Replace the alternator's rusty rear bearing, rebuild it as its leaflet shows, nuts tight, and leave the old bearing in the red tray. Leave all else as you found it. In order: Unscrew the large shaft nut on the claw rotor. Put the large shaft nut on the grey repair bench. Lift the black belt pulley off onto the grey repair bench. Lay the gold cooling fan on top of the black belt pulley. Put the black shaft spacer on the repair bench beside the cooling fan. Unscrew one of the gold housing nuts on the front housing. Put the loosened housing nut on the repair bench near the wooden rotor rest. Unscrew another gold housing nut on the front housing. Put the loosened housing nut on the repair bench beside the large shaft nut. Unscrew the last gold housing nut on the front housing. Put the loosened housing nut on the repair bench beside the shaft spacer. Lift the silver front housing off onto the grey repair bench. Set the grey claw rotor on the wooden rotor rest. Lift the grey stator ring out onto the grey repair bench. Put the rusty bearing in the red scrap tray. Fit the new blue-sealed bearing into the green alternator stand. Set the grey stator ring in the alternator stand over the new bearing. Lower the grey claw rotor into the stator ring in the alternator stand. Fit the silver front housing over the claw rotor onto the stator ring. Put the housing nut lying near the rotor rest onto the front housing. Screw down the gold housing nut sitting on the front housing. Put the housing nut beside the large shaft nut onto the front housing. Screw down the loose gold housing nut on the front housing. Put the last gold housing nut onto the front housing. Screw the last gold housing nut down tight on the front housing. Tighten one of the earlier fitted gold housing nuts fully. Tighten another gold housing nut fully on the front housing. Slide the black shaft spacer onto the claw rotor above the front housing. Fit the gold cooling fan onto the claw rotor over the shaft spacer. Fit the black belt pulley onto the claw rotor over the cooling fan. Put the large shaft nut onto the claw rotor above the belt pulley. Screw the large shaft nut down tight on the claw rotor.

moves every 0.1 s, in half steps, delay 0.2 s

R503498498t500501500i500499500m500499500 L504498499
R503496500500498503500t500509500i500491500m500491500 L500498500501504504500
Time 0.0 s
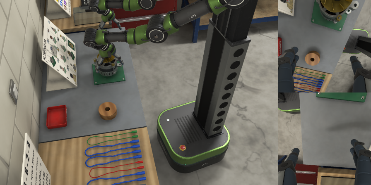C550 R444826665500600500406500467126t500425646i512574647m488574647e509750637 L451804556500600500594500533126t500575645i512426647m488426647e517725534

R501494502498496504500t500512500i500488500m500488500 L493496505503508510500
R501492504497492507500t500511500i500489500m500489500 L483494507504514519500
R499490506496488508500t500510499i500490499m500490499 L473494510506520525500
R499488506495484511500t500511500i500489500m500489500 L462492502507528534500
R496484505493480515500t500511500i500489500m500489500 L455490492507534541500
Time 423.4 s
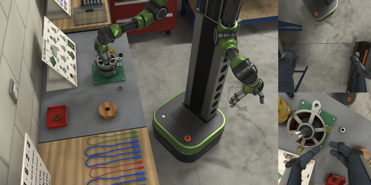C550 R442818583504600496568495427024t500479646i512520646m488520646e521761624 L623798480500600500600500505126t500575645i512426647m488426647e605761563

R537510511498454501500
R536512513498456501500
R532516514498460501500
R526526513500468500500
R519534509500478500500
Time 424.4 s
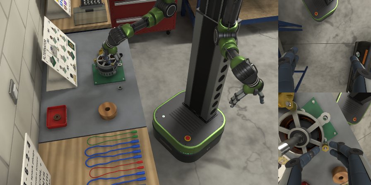C550 R451827586505600498593495462024t500479646i512520646m488520646e533762633 L623798480500600500600500505126t500575645i512426647m488426647e605761563

hold
R501498502500504500500
R501498502500508500500t500505500i500497501m500496500
Ri500496501m500495500
Rt500506500i500496500
R500500503t500506500i500494500m500495500
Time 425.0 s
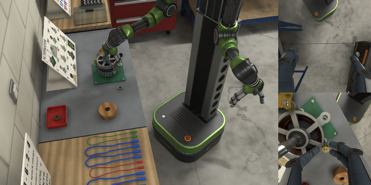C550 R451828586504600498591495460020t500481646i512519647m488518647e533762633 L623798480500600500600500505126t500575645i512426647m488426647e605761563

R500500503500502500500t500506500i500494500m500495500
Rt500506500m500495500
R501500502500506500500t500504498i500496498m500497499
R501500502500528500500t500512494i500490495m500491496
R502500503500554500500t500519490i500484493m500485493
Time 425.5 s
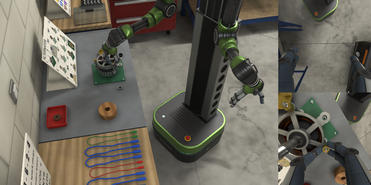C550 R451828586504600498591495458009t500488646i512514648m488514647e533762633 L623798480500600500600500505126t500575645i512426647m488426647e605761563

R502498503500574500500t500521488i500484492m500484492
R504498502500584500500t500518491i500486495m500486494
R504496502500586500500t500513494i500490496m500490496
R504496502500582500500t500511495i500492497m500492497
R503496500500560500500t500504499i500497499m500497499
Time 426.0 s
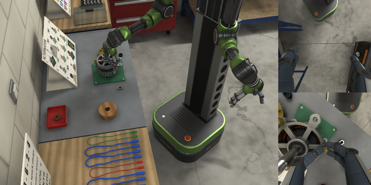C550 R451828587503600496564495424005t500490644i512511646m488512646e527762629 L623798480500600500600500505126t500575645i512426647m488426647e605761563

Rt500499500i500501500m500501500
R502498499500512500500t500498500i500502500m500502500
R500498500t500498499i500503499m500503499
Rt500497499i500504499m500504499
Rt500493500i500507500m500507500
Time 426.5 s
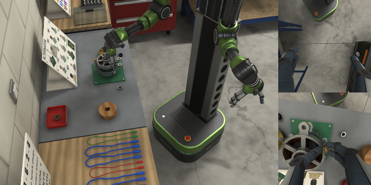C550 R452828587502600495536495407010t500486645i512513646m488514646e524761626 L623798480500600500600500505126t500575645i512426647m488426647e605761563

Ri500507501m500504501
Ri500505501
R503500500500482500500i500501501m500501501
R503500500500448500500
R502498499500416500500i500499500
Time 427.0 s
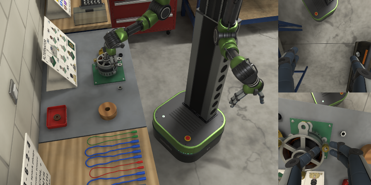C550 R451828587502600495537495407024t500479645i512521646m488520646e525761626 L623798480500600500600500505126t500575645i512426647m488426647e605761563

R500498500500398500500
R498498501501392502500t500499501
R498500501498390501500
R498500501498410501500t500504500i500495500m500494500
R498500501498444501500t500505500
